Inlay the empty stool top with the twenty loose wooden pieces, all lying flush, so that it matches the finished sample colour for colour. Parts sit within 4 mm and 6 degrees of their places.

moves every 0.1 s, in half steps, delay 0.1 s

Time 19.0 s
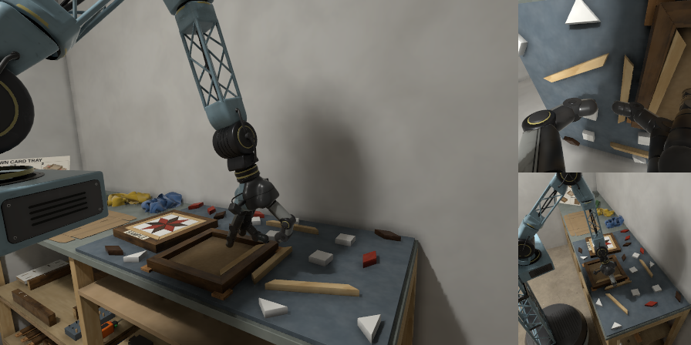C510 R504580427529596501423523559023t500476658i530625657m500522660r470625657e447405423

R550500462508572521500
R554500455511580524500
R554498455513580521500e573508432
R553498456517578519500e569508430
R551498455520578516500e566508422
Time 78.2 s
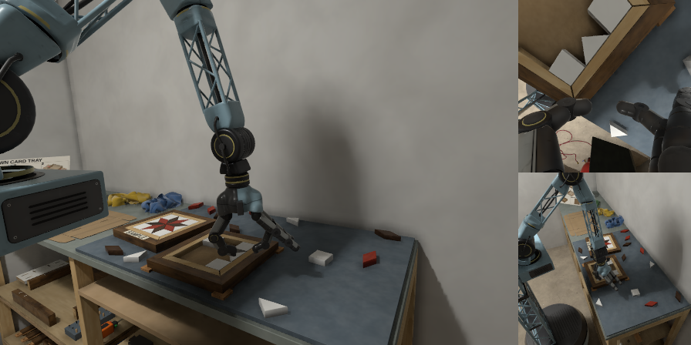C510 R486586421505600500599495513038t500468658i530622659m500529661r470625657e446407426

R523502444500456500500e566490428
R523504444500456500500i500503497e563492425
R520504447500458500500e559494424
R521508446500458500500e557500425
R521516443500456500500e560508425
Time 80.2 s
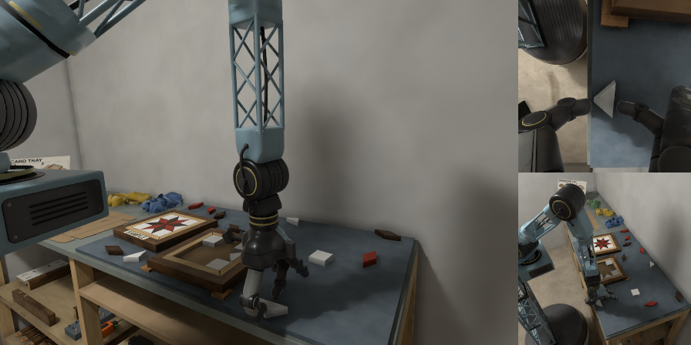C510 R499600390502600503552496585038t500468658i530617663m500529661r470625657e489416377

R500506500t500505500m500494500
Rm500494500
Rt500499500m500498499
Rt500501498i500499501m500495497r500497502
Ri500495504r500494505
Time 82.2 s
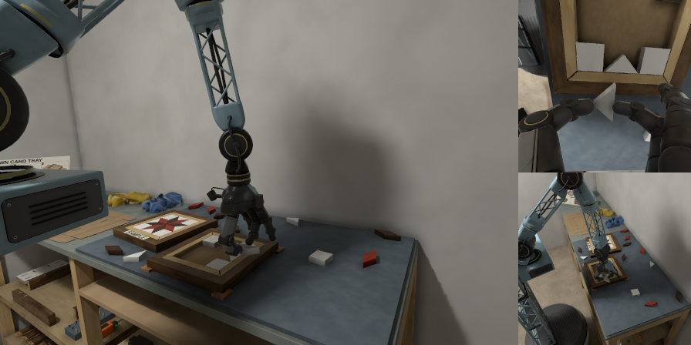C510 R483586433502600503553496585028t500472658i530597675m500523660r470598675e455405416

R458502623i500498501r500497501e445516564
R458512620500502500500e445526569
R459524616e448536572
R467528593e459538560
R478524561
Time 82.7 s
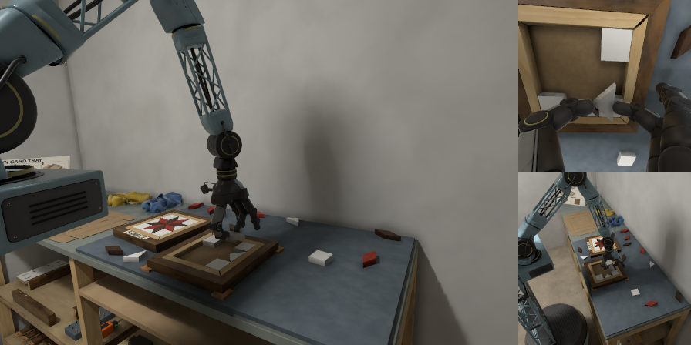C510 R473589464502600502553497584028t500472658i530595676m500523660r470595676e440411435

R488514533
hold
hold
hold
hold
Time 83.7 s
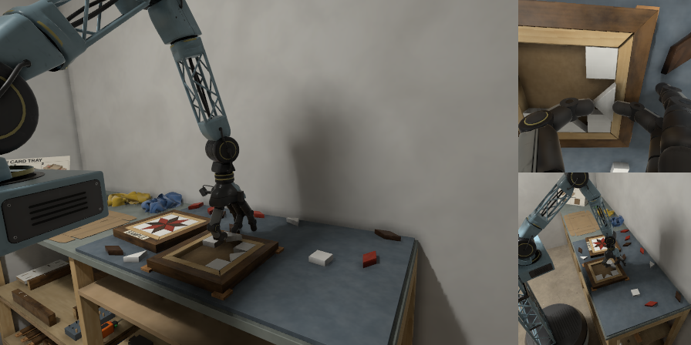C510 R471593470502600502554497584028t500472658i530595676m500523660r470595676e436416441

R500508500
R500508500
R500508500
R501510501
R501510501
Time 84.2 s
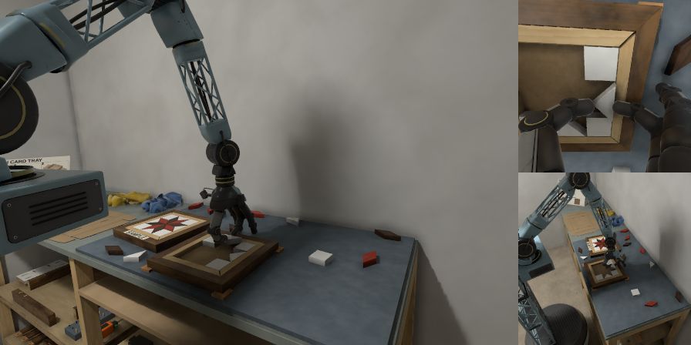C510 R471596470502600502554497584028t500472658i530595676m500523660r470595676e438418442

R501510501
R500508500t500502499m500497499
R500504500t500501500m500499500
R500502500t500499500m500501500
hold
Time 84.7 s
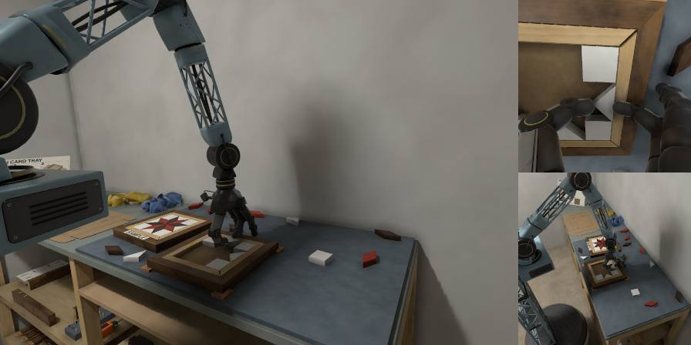C510 R471598470502600502554497584028t500472658i530595676m500523660r470595676e439420443

Rt500498500m500502500
Rt500498500m500502500
Rt500497500m500503500
Rt500499500
R500488500t500499500m500502500
R500470500t500496500i500511494m500506500r500511494
R511454497500492500500t500493501i500519489m500509501r500519489
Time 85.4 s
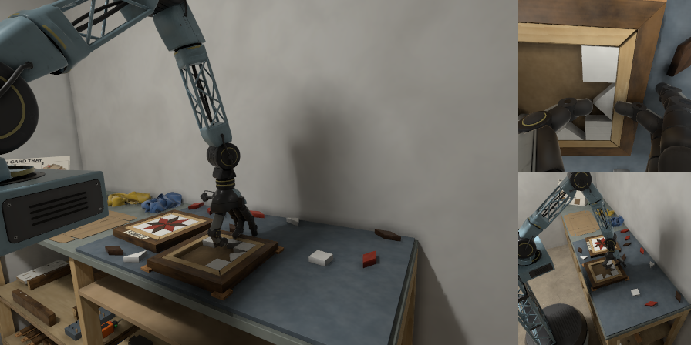C510 R471597470502600502554497584034t500469658i530595676m500526660r470595676e438419443

R531450488500480500500t500492504i500520488m500510504r500520488
R559460479499464501500i500518488r500518488
R585474468499450501500i500511492r500512491
R604488463499440501500i500508494r500508494
R609496460500434500500i500505496r500504496
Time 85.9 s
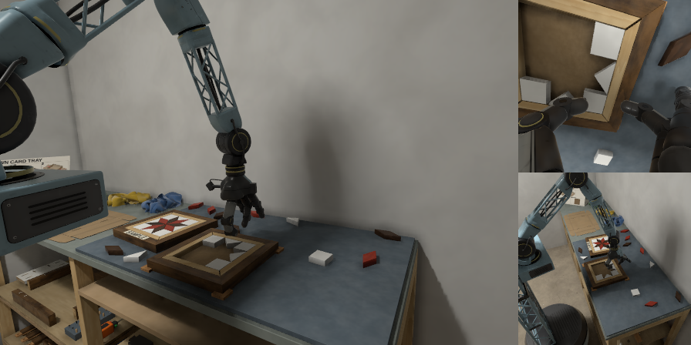C510 R482587467501600502533498594053t500461661i530620661m500537664r470620661e444412434

R614498459500432500500r500502498
R615498457500432500500
R616500456500430500500r500505496e585522440
R618506457500430500500r500505496e582528440
R614514459500430500500
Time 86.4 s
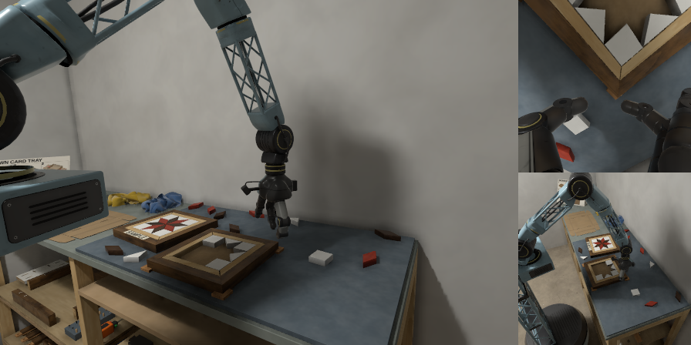C510 R511586456499600501472498596053t500461662i530625657m500537664r470621661e468416418

R609528460501434499500r500502498
R595536464501444499500
R567534476501460499500
R539524488501476499500
R517512494
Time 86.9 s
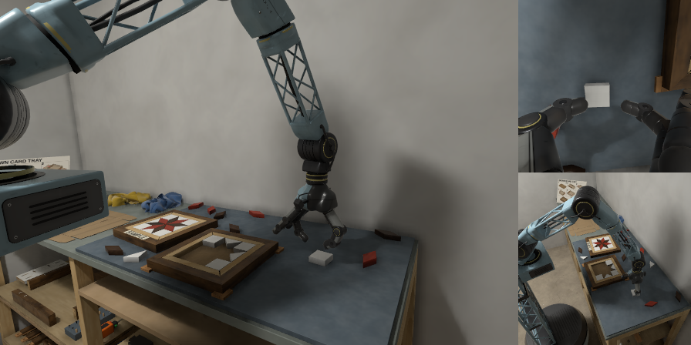C510 R536593447498600501426498568053t500461662i530625657m500537664r470625657e487428404

hold
hold
hold
hold
R499514501500498500500
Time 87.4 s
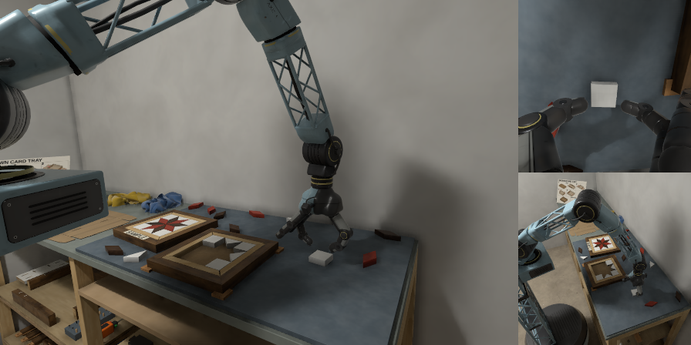C510 R539594446498600501424498565053t500461662i530625657m500537664r470625657e489430403

R499528501
R500534500
R500530500t500502497m500499497
R500520500t500505496m500495496
R500512500
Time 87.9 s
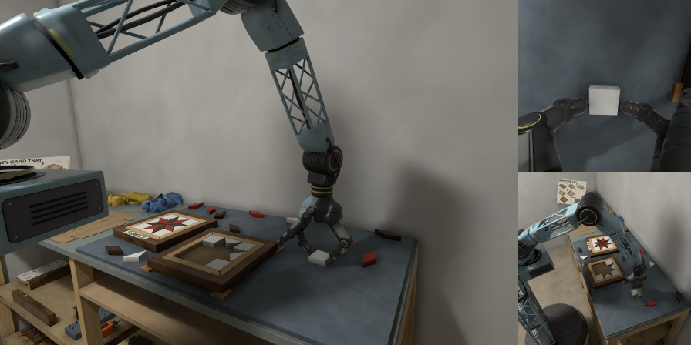C510 R538601446498600501423498564051t500462661i530625657m500536663r470625657e491434404

Rm500496498
Rm500496499
Rt500501500m500499500
Rt500498502m500497499r500499501
Rt500500502i500497502m500495498r500495504
Ri500495504r500494505
R499494499t500503499i500495504m500496499r500493506
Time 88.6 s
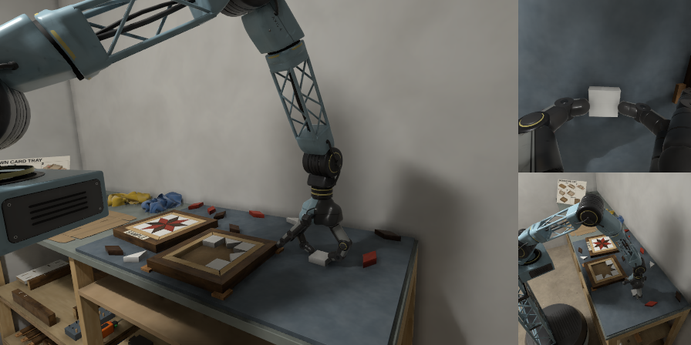C510 R539602446498600501423498564043t500464659i530624658m500531660r470623658e492435405

R499466499t500503498i500492506r500493506
R497438500t500504497i500492506m500496499r500493505
R486430503i500492506m500495499r500496503
R468444502t500504498i500492505m500493498r500497502
R435464504499498501500t500505498i500493505m500492497r500495503
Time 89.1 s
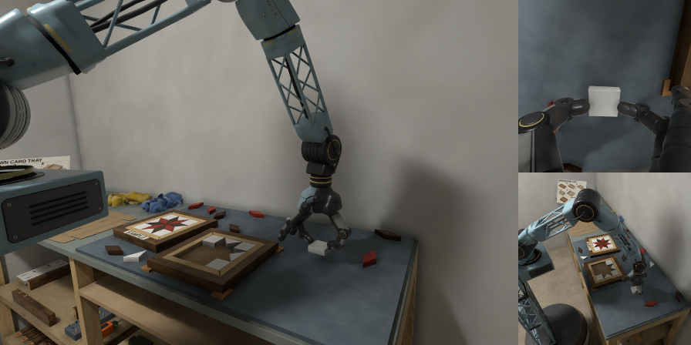C510 R537592446498600501423498564042t500465658i530613666m500530660r470613666e488428402

R404476505500496500500i500493504m500491497
R380486507500494500500t500506498i500494504r500494504
R371494505i500495503m500489496r500493504
R370500506499496501500t500507497i500494503r500493504
R369500508499494501500
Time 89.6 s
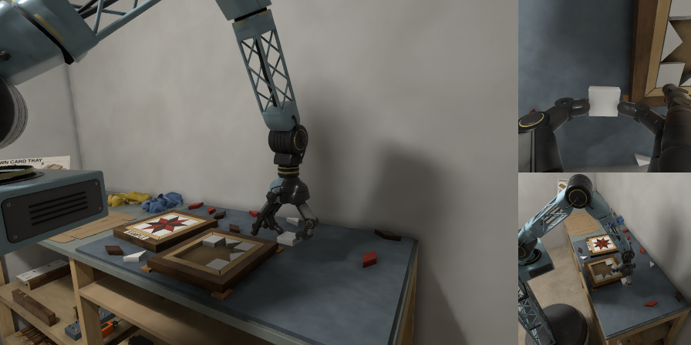C510 R513586447499600501421498562042t500465658i530603672m500530660r470606671e476415406

R369498508499494501500i500495502m500488496r500494503
R369500505499496501500i500496502r500494503e433474541
R369500505500496503500e432476543
R367502506500494503500i500497501r500496502e432480543
R369502508500494500500e429482543
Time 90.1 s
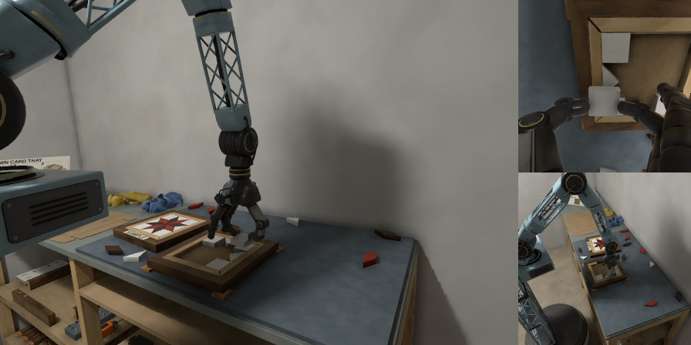C510 R479586449498600501419498558042t500465658i530596676m500530661r470597675e459408416

R370506506500494500500e428490547
R374516507
R386526504500496503500
R414526504
R446518501499496501500
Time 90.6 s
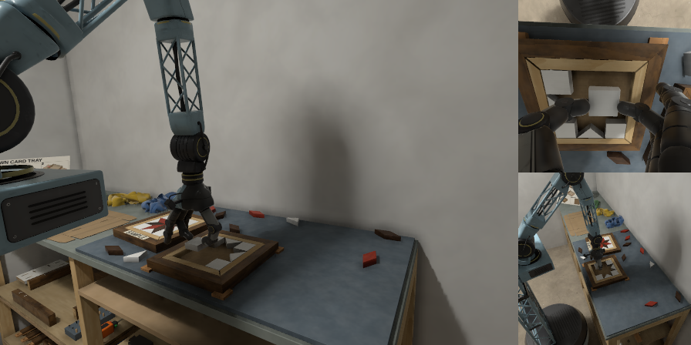C510 R446589450498600501416498555042t500465658i530594676m500530661r470595676e440406429

R475510501
hold
hold
hold
R500502500
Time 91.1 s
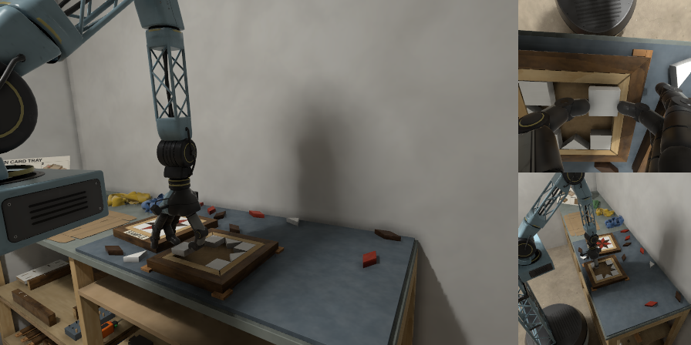C510 R439592451498600500415498553042t500465658i530594676m500530661r470595676e436408434

R501506499500502500500
R504508498
R504510498
R500510500
R499510499
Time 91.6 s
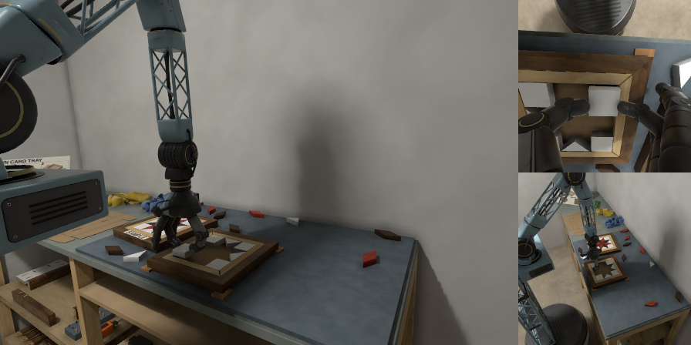C510 R440594450498600501416498554042t500465658i530594676m500530661r470595676e437410435

R500510500
R500510500
R497510500
R497508500
R497508500t500504499m500494498
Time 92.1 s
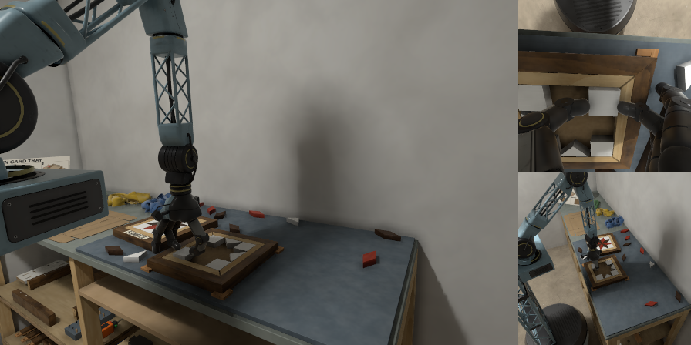C510 R439596450498600501416498554042t500465658i530594676m500530661r470595676e438412437

R500506500t500501500m500499500
Rt500500501m500501500
Rt500499501
Rt500499502m500502500
Rt500498502i500502499m500503500r500502499
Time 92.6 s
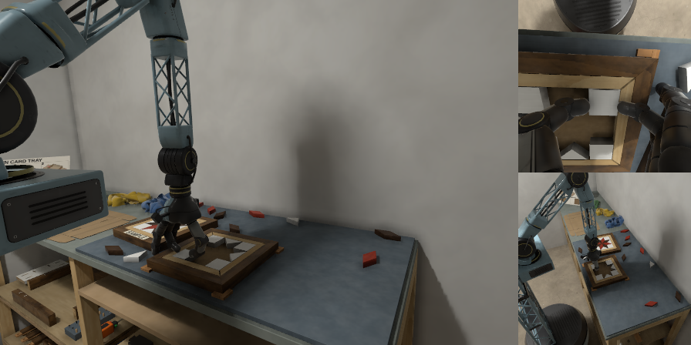C510 R439597450498600501416498554043t500464659i530594676m500531661r470595676e438413438

Rt500499502m500503500
R500490500t500503498i500530481m500498500r500529481
R499470499t500505498
R484456502503504500500
R461456507506510500500r500508493
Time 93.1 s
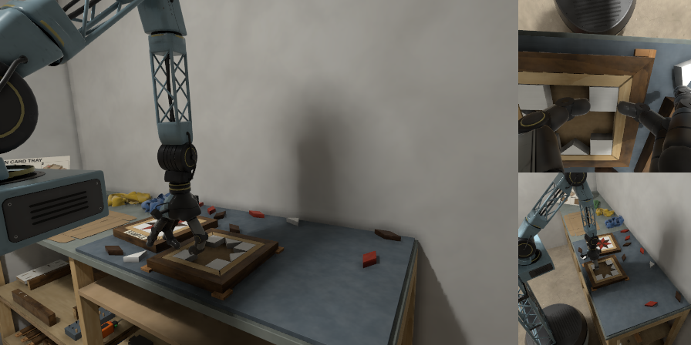C510 R439594450498600501416498554041t500466659i530621660m500530660r470620661e437411436

R428470515508518500500t500502499
R399486522510526498500
R380500524513532498500
R376518523513532498500
R386528521513528498500e409528549
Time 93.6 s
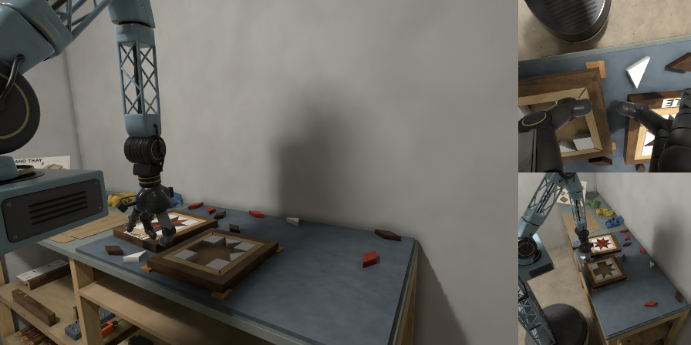C510 R416589455500599510430493571038t500468658i530624657m500529660r470624657e420404436

R414528518510520498500e430530541
R445522511507514498500e455524529
R473512505
hold
hold
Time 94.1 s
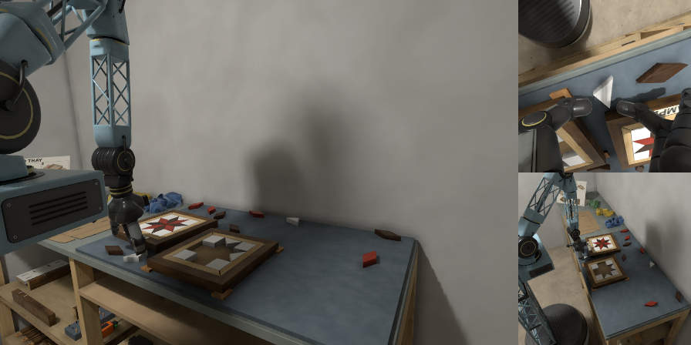C510 R400595459504599516440489579038t500468658i530624657m500529660r470625657e403411445

R503500500
R501514501
R500528500
R500534500
R501528499t500502500m500498500
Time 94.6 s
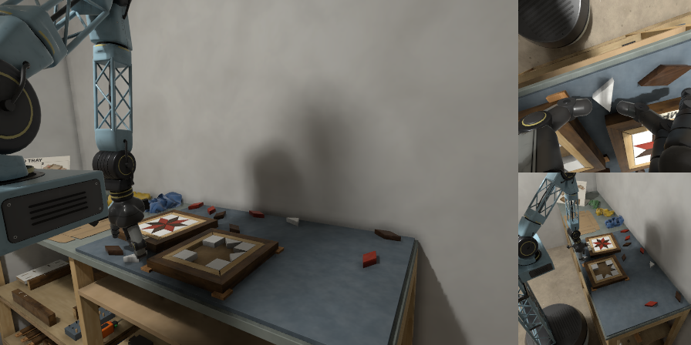C510 R400598459503599516440489579038t500468658i530624657m500529660r470625657e404413448

R501518499t500505500m500495500
R501510499m500495500
R500504500t500504500m500495500
Rt500503500m500495500
Rt500498500m500499500
Rt500500499i500498502m500496498r500497503
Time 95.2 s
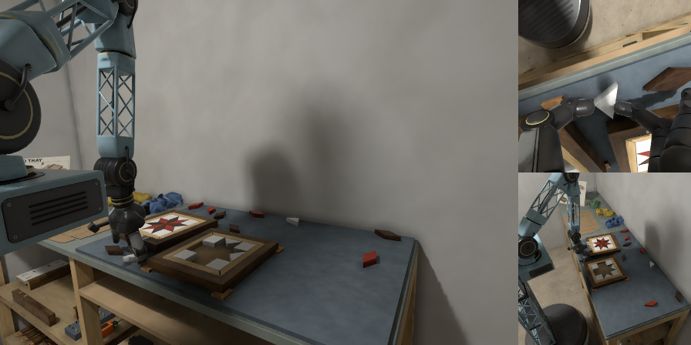C510 R400602459503599516440489579029t500472658i530624657m500524661r470625657e406418451

R500502500t500501498i500493506m500495497r500494505
Rt500503499m500494498r500493506
R500496500t500504499i500492506r500492506
R500466500i500492506m500494498r500492506
R503438500i500492506r500492506
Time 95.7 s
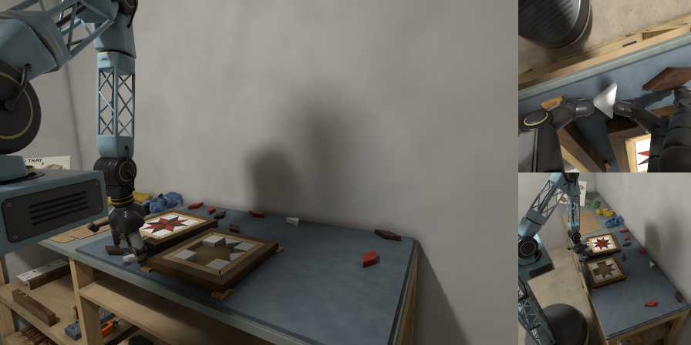C510 R400601459503599516440489579028t500472658i530616664m500523660r470617663e406418451

R513432501500496500500t500504498i500492505m500493497r500492505
R533448503499492499500i500492505r500492505
R568466510499486499500i500492505r500492505
R598476513497480500500i500492505r500492505
R618488513497476500500i500493504r500492505
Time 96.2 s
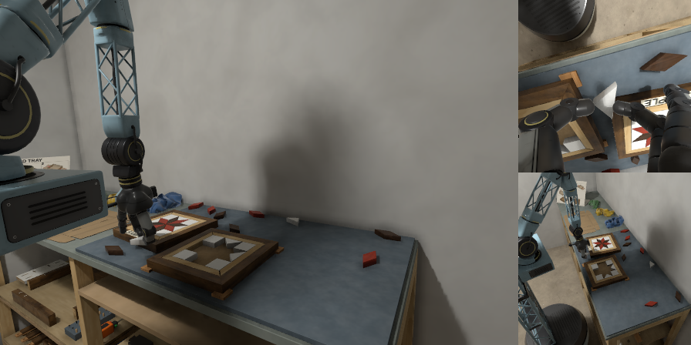C510 R409588460503599516434490574028t500472658i530604672m500523660r470605671e407404439

R622500514497474497500r500492504
R621514515498474496500
R618524515500474497500
R599526512499480499500i500498501r500498501
R570520508499486499500
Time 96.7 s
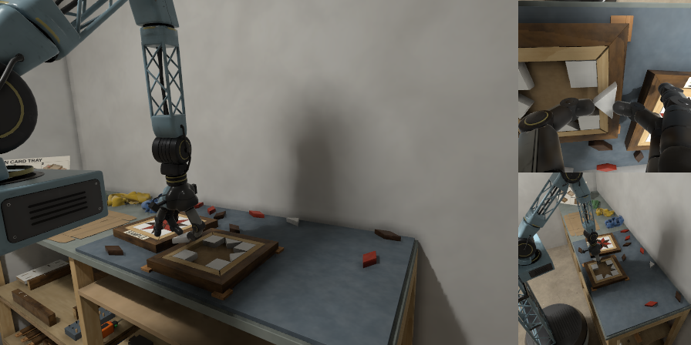C510 R440590464500599514418492557028t500472658i530599675m500523660r470596676e434407433

R534510505
R510504501501498499500
R501502499
hold
hold
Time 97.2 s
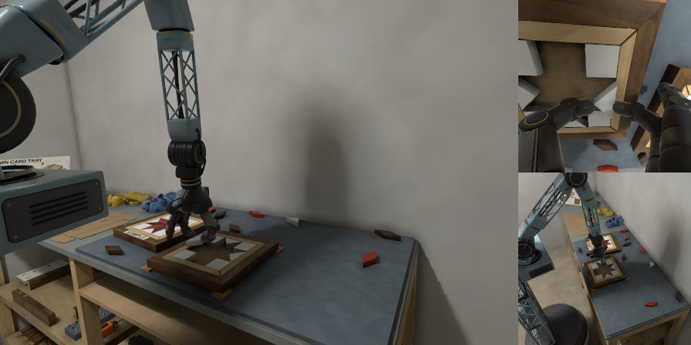C510 R447592464500599514416493553028t500472658i530597676m500523660r470595676e442410432

R500502500
R499506501499500499500
R499510501
R499510501
R500510500
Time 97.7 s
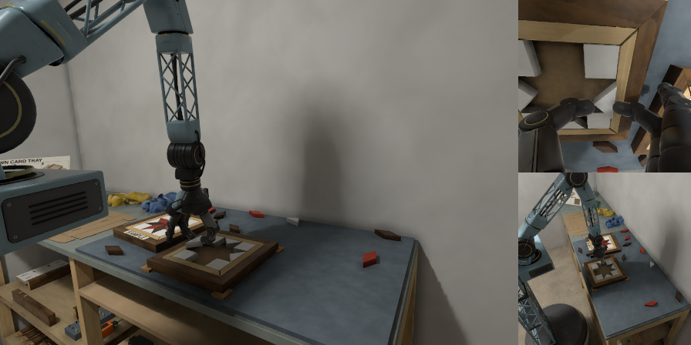C510 R446594465501599513416494553028t500472658i530597676m500523660r470595676e441411434

R500510500
R497510500
R497510500
R499508501
R499508501t500504499i500499500m500494498
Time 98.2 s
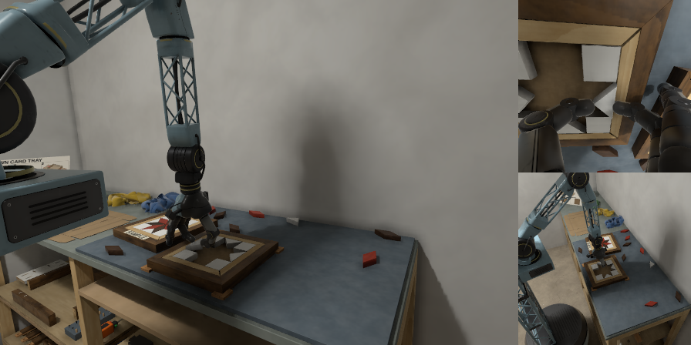C510 R446596464501599513416494553028t500472658i530597676m500523660r470595676e441413436

R500508500t500502499m500497499
R500506500t500499500i500501500m500501500
Ri500501500
Rt500499500
Rt500498500m500502500
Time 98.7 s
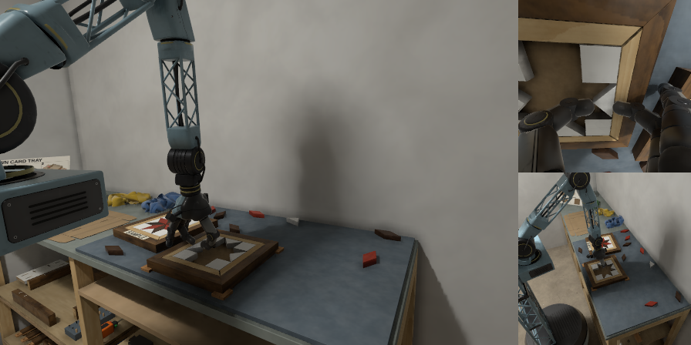C510 R446598465501599514416494553028t500471658i530598676m500523660r470595676e441415437

Rt500497500m500504501
Rt500498500m500504501
Rt500501500m500502501
R500486500t500498500m500505501
R499464501m500506501
R499450518i500509495m500505500r500510495
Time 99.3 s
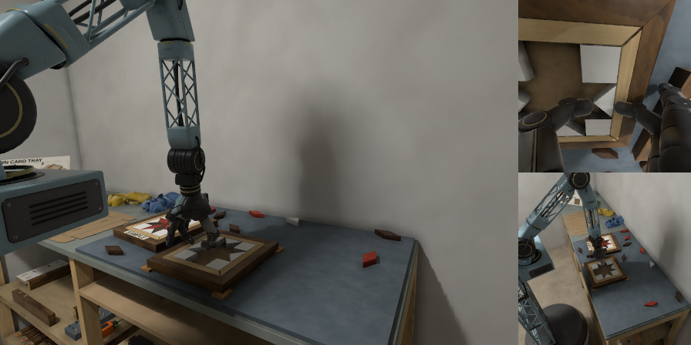C510 R446597465501599513416494553033t500470658i530598676m500526661r470595676e441414437

R495450543499498501500t500499500i500515491m500502499r500517491
R495464581496496502500i500516490m500500499r500519489
R494478613496494502500i500514490r500515489e475508520
R492490633497494503500i500512490m500499500r500511491e478526537
R489496639497494503500i500510492r500510492e484538546
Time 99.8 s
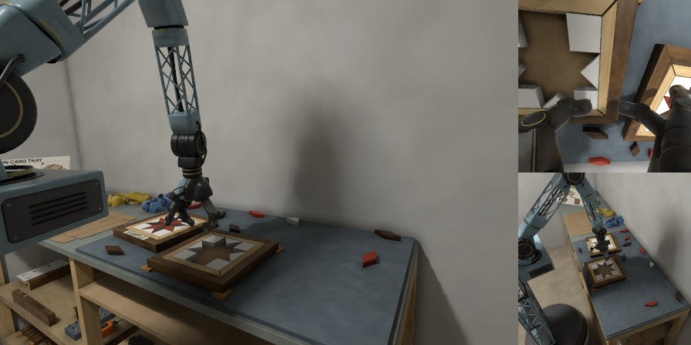C510 R445587480500599512414494551039t500468658i530614666m500530660r470614666e436409434

R491498640497496503500i500507494e489546550
R489500642497494503500r500504497e490552551
R491500640497494503500r500501499
R491500640497494503500
R492500642499496501500
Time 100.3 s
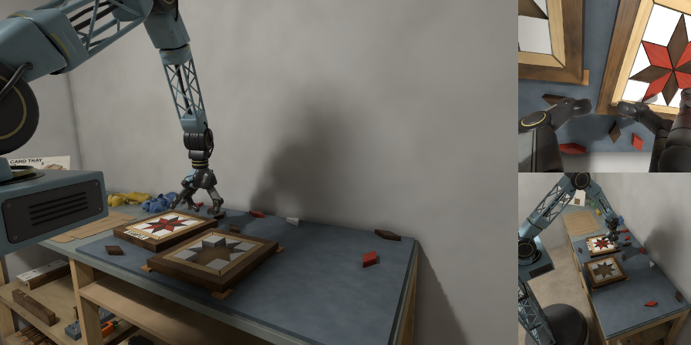C510 R443586516497600508412493547039t500468658i530624657m500530660r470624657e433421447

R491500640500494503500r500502498
R491502635500494503500
R492506628499496501500
R494514616499496501500
R493524603499496501500
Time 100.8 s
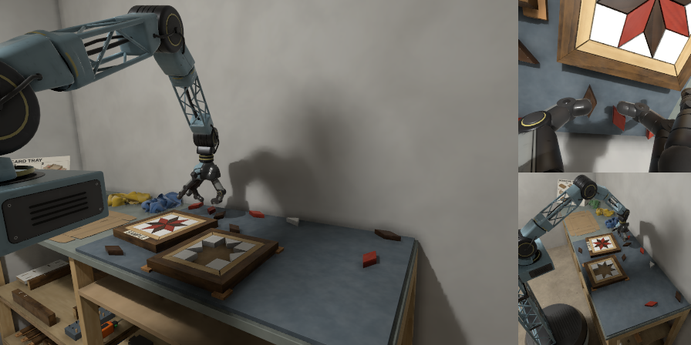C510 R440587551494600504410493543039t500468658i530624657m500530660r470623659e431443461

R495532592501496501500
R496532576501498501500
R497528558501498501500
R498520537
hold
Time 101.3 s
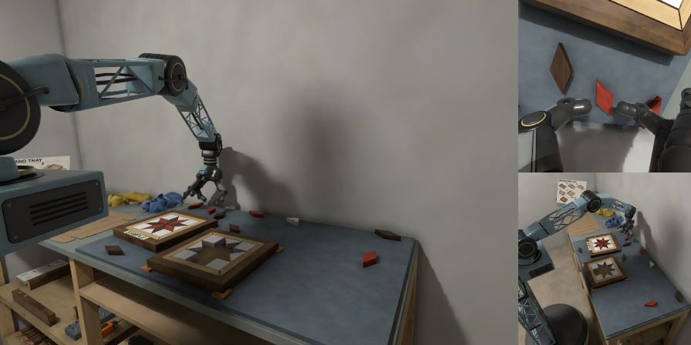C510 R439594573493600502409492541039t500468658i530624657m500530660r470623659e428470471

hold
hold
R501502499
R501514501
R503528503500502500500
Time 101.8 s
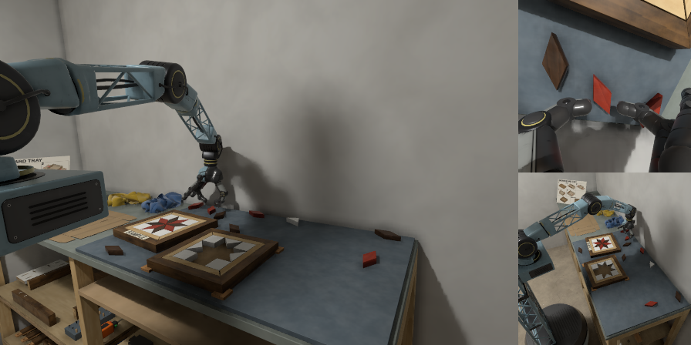C510 R439595575493600503409492540039t500468658i530624657m500530660r470623659e428473472

R501534501
R500530500t500502500m500498500r500502498
R500520500t500505500m500495500
R500510500t500505500
Rt500504500m500495500
